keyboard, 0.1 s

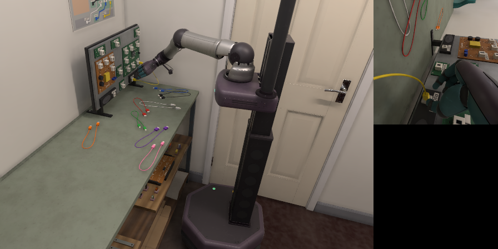R -261 706 1654, -77 61 15, -23 -5 -97, 11, tips 15 28 125, 15 65 125, 7 42 72, -10 41 63, -22 40 58. Base. Camera 1667, 4 53 85, 100 -7 0

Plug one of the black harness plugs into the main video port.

> d6 r4 s1 x1 middle -1 0 1
